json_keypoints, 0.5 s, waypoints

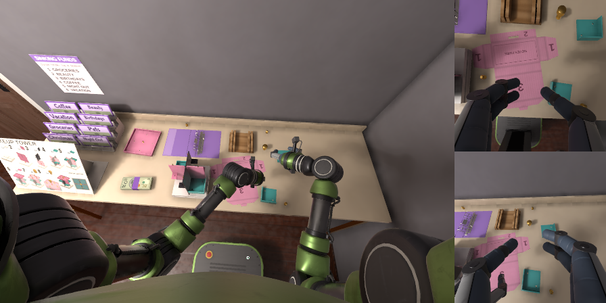R 521 -199 302, 70 6 -71, 9 -100 1, 39, tips 0 -29 146, 12 28 147, -12 28 147. L 454 -78 159, 36 0 -93, -3 -100 -1, 33, tips 0 26 146, 12 -25 147, -12 -25 147. Base. Camera 99 4 1006, 50 4 -87, 7 -100 0
{"right": {"points": [436.5, -205.5, 387.1, 518.3, -169.2, 301.8, 523.4, -228.4, 302.2], "thumb": [0.0, -28.9, 145.5], "index": [11.5, 27.6, 147.0], "middle": [-11.5, 27.6, 146.8]}, "left": {"points": [410.8, -77.4, 270.3, 453.4, -104.1, 158.2, 455.3, -50.9, 158.9], "thumb": [0.0, 25.6, 145.5], "index": [11.5, -24.7, 147.0], "middle": [-11.5, -24.8, 147.0]}, "base": [0.0, 0.0, 0.000]}

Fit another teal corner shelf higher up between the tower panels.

{"right": {"points": [436.5, -205.8, 387.1, 518.3, -169.5, 301.8, 523.4, -228.6, 302.2], "thumb": [0.0, -29.0, 145.5], "index": [11.5, 27.8, 146.9], "middle": [-11.5, 28.0, 146.7]}, "left": {"points": [367.6, -147.4, 184.2, 400.8, -176.6, 69.6, 405.4, -123.7, 69.7], "index": [11.5, -24.9, 147.0], "middle": [-11.5, -25.0, 146.9]}, "base": [0.1, -0.1, 0.000]}
